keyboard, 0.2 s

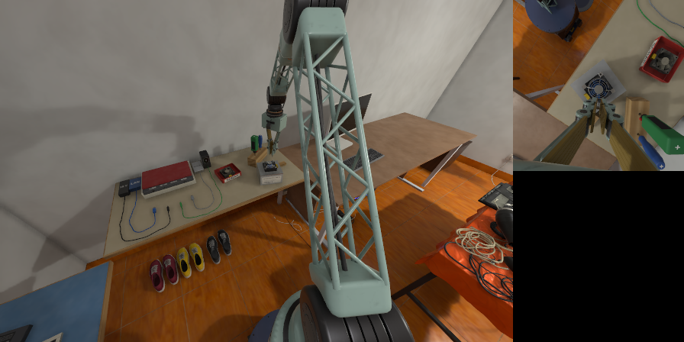R 99 593 915, 1 100 2, -82 -1 57, 7. Camera 796, 0 64 77, 100 0 0

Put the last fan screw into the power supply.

> a26 f2 s39 x7
